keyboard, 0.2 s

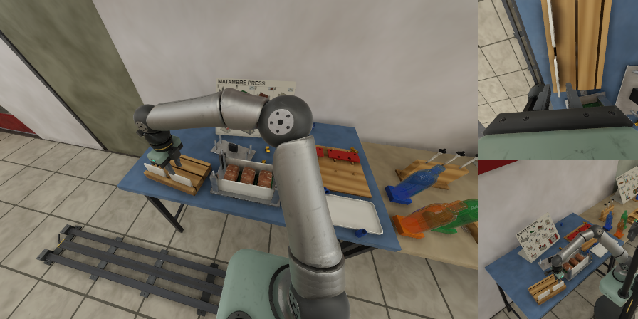R -246 486 372, 0 100 0, 37 0 93, 30. Base. Head 12 50. Camera 1449, 0 76 65, 100 0 0

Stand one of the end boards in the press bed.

> f22 s2
